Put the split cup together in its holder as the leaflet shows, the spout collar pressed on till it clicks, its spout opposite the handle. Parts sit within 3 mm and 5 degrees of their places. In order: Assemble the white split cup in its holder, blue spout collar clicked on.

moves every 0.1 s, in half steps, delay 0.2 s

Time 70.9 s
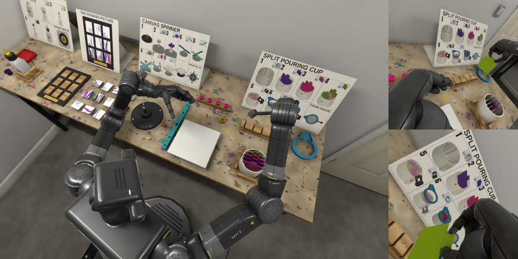C562 R589669353539592498521493597011t515529624i516565625m506545563r489543556l478542551e554670266 L487659361561546436433487427096t515512623i521394624m504394625r487393622l472396602e395699369

R465502453499460502500
R467502453499458502500
R468502451500458500500
R468502451500460500500t502511497
R467504453499460502500
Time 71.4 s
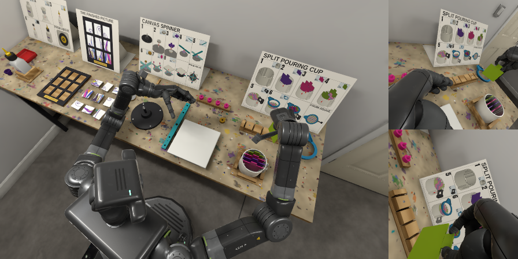C562 R582669343538592510490493599011t515529624i516565625m506545563r489543556l478542551e560676254 L487659361561546436433487427096t515512623i521394624m504394625r487393622l472396602e395699369

R467502455499460502500
R467502453499460502500
R467502453500460500500
R467502453500460500500
R469502454497460501500
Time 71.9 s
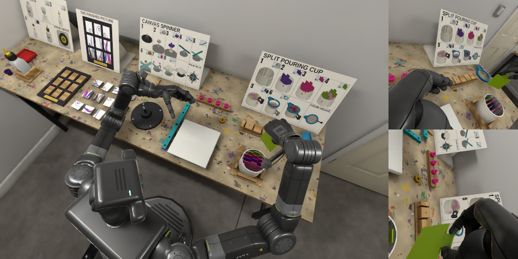C562 R575669332532592523456493590011t516529624i516565625m506545563r489543556l478542551e562680245 L487659361561546436433487427096t515512623i521394624m504394625r487393622l472396602e395699369

R467502453497460501500
R467502455499458502500
R468502456500460500500
R468504456500460500500e501504498
R470514458498462499500e502502488
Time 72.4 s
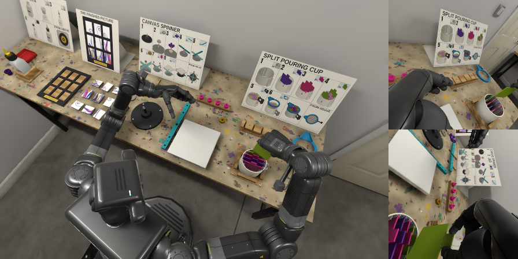C562 R566670320522592534425493566011t516529624i516565625m506545563r489543556l478542551e563683240 L487659361561546436433487427096t515512623i521394624m504394625r487393622l472396602e395699369

R473526461497466501500e502506482
R483538475499478502500e499516483
R491544489
R497532497
R496516499
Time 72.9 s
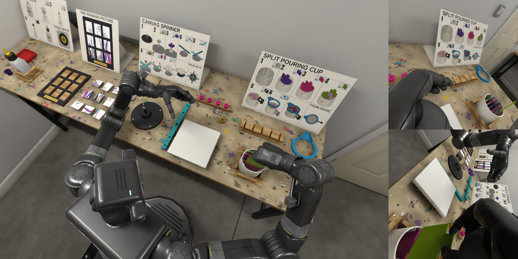C562 R560673311512592538410494542011t516529624i516565625m506545563r489543556l478542551e564685232 L487659361561546436433487427096t515512623i521394624m504394625r487393622l472396602e396699369

hold
hold
hold
hold
hold
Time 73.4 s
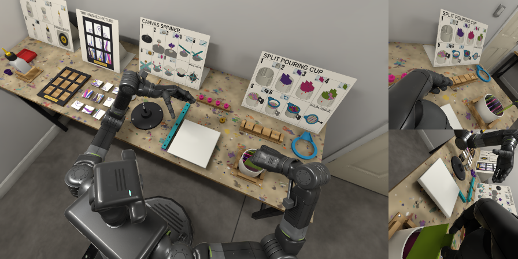C562 R560678310510592538409493541011t516529624i516565625m506545563r489543556l478542551e564687230 L487659361561546436433487427096t515512623i521394624m504394625r487393622l472396602e395699369

R498502499
R500504500
R500508500
R498510499
R497512497
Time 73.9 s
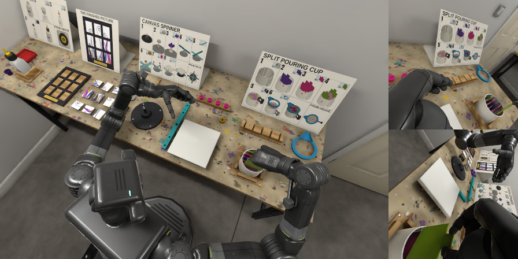C562 R560679310510592538409493541011t516529624i516565625m506545563r489543556l478542551e564687230 L487659361561546436433487427096t515512623i521394624m504394625r487393622l472396602e395699369

R497512497
R497514497
R496512499
R496508499
hold
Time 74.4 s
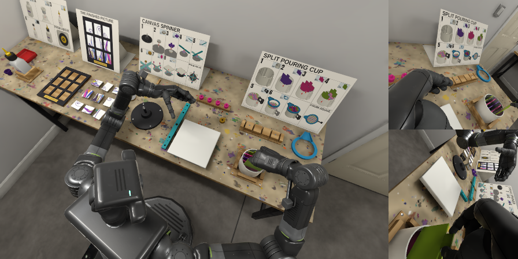C562 R560682310510592538409493541011t516529624i516565625m506545563r489543556l478542551e564689229 L487659361561546436433487427096t515512623i521394624m504394625r487393622l472396602e395699369

hold
Rt500510497
hold
hold
hold
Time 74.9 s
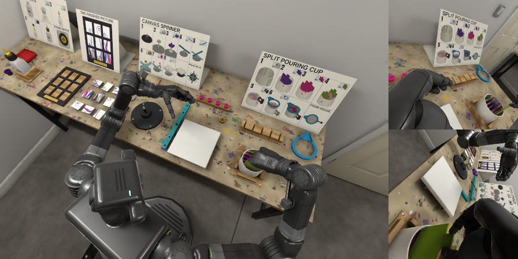C562 R560683310510592538409493541011t515529624i516565625m506545563r489543556l478542551e564689229 L487659361561546436433487427096t515512623i521394624m504394625r487393622l472396602e395699369

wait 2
R496522499
R496546499
R496564499
R496564499500502500500
R496556499
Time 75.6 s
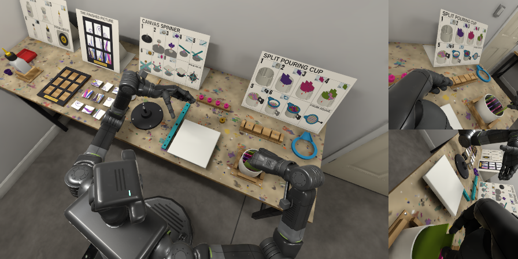C562 R560687311510592538409494541011t515529624i516565625m506545563r489543556l478542551e563691227 L487659361561546436433487427096t515512623i521394624m504394625r487393622l472396602e395699369

R496542499
R496522499
R499508497
hold
hold
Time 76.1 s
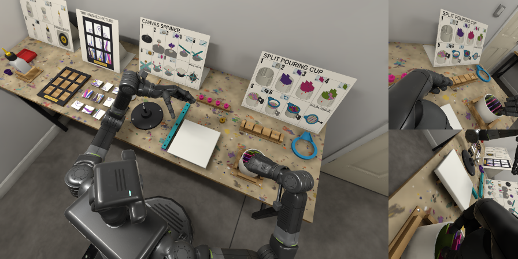C562 R560699311511592538409493541011t515529624i516565625m506545563r489543556l478542551e562697222 L487659361561546436433487427096t515512623i521394624m504394625r487393622l472396602e395699369

R496500499
Rt501505499i501494499 L488494504500498500500
R496498499t501500500i500499500 L470484513500492500500
Rt500499500i500501500 L447472525500486500500
R496496499t500498500i500502500 L429462535500482500500
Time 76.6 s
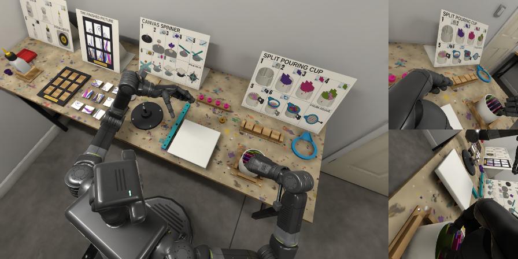C562 R560699311511592538409493541011t515529624i516565625m506545563r489543556l478542551e562697222 L487659361561546436433487426096t515512623i521394624m504394625r487393622l472396602e395699369

R496484499t500498500i500502500 L418456542500480500500
R496464499t500498500i500503500 L415454545500478500500
R482448509t500492500i500508500m500499504r500498504l501498502 L413452545500476500500
R460440525501502498500t500486500i500513500m500499507r500499503l500499503 L414452543500476500500
R435448542503504499500t500485500i500514500m500498507r500498507l501498506e503480566 L411454540500476500500
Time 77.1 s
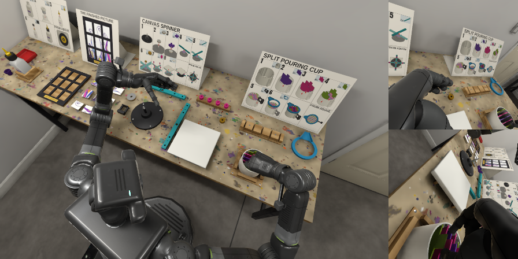C562 R560694311511592538409493542016t515525624i516569625m506545563r489543556l478542551e563695223 L468648372572547448448487416096t515512623i521394624m504394625r487393622l472396602e384693370

R418462555504506499500m500500506r500500504l500500504 L408458537500476500500
R410476561504508499500m500500505r500500504 L403462531500476500500
R408480562504508499500m500501503r500500502l500500502 L401466524500474500500
R408482560505506497500r500500502 L401472518500474500500
R408484562507506498500 L399474513500472500500
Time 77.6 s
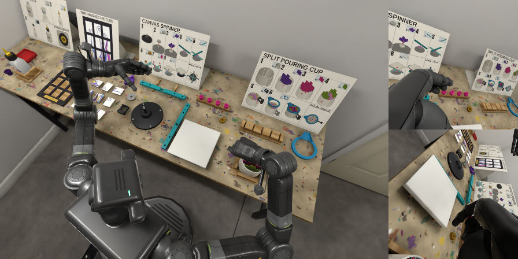C562 R542684323513591539411493546039t515510624i515584625m506543573r490542563l478540557e563691236 L445637382581547465467487406096t515512623i521394624m504394625r487393622l472396602e369685369

R408488562507506498500m500500501r500500501l501500501 L399476511500474500500e427482471
R408490562506506500500r500499501 L402478509502474501500e427480467
R408490560504508499500 L415480508500478500500
R410494561504508499500r500499501l500499501 L437486504500484500500
R410496561507506498500 L463492502500490500500
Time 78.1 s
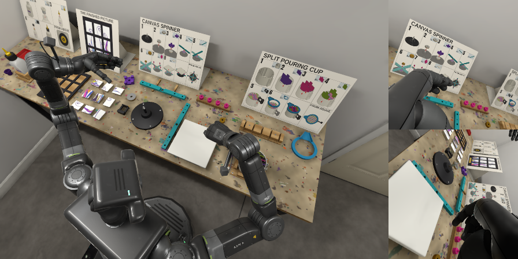C562 R518680339517589542414493550040t515509624i515584625m506543574r490541565l479540559e559688255 L420631386587547485490487401096t515512623i521394624m504394625r487393622l472396602e350680361

R410498561507506498500 L485496499
R410500561504506499500 L497498497
R410500561504508499500e451484572
R408504562507508498500
R408504562507506498500
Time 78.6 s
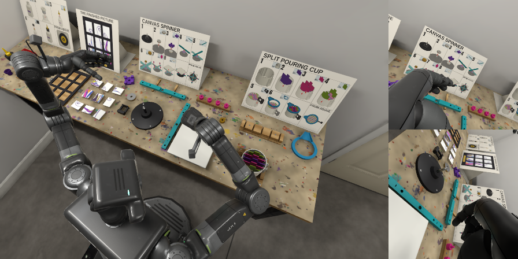C562 R498679354521588543417492555040t515509624i515584625m506543575r490540566l478539560e549684275 L414629387588546490496487401096t515512623i521394624m504394625r487393622l472396602e345678358

R408508560506506500500
R411510559506506500500
R410512561507508498500
R410514561505508497500e428478552
R411516559504506499500e434454541
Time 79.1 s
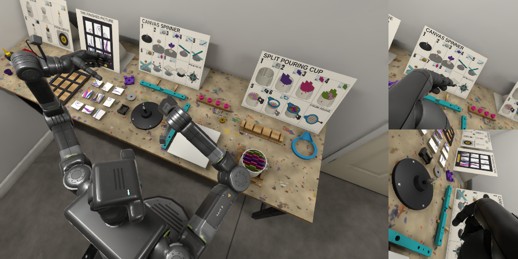C562 R472681372525585546421491560040t515509624i515584625m506543575r490540566l478539560e533679291 L414629387588546490496487401096t515512623i521394624m504394625r487393622l472396602e345678359

R415516558504506499500e437438530
R427512549506506500500e439442524
R444510536e450460517
R467508523504502501500e464480513
R489504509
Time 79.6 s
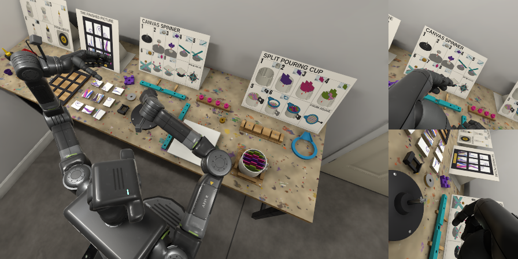C562 R450684386529584547424490565040t515509624i515584625m506543575r490540566l478539560e516666301 L413629387588546490496487401096t515512623i521394624m504394625r487393622l472396602e345678359

R498500499502500501500
hold
hold
hold
hold
R504502495 L500500494
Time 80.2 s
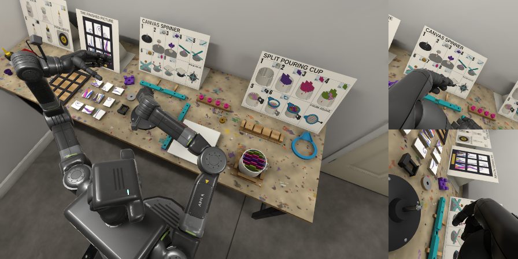C562 R447685389529583548425489565040t515509624i515584625m506543575r490540566l478539560e512662302 L414629387588546490496487401096t515512623i521394624m504394625r487393622l472396602e346678359

R504502493
hold
hold
hold
B500500504
B500500516
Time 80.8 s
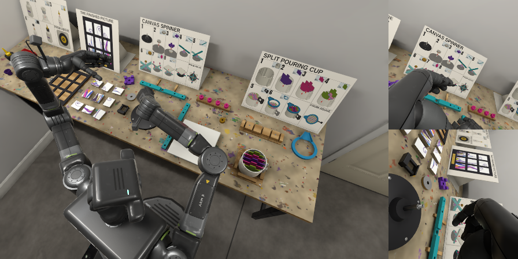C562 R448685388529583548425489565040t515509624i515584625m506543575r490540566l478539560e512663302 L414629387588546490496487401096t515512623i521394624m504394625r487393622l472396602e345678359

B500500533
L498500495 B500500548
B500500559
B500500565
R502500496 B500500567
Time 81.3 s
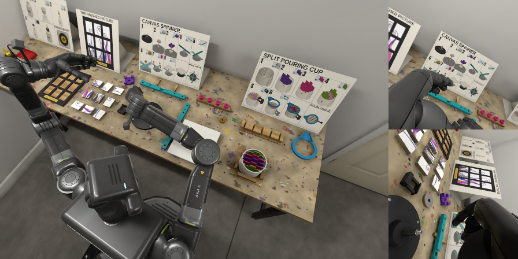C562 R431685390523583551418489556040t515509624i515584625m506543575r490540566l478539560e506663309 L397629384589546500507487401096t515512623i521394624m504394625r487393622l472396602e335678351

B500500562
B500500553
B500500540
B500500524
hold
